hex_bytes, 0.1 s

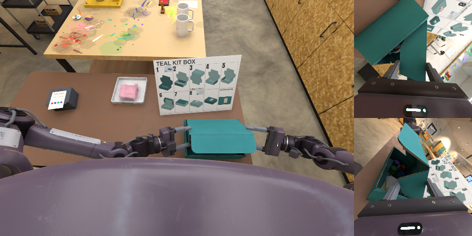R 306 592 209, -91 28 31, 0 -74 67, 70. L 46 592 208, 90 28 32, -1 -74 67, 70. Base. Camera 740, 0 89 45, 100 0 0

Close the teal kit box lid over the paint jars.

7E77C38027B97F379D6D681B7C680A7BF7FD8876D9800800800
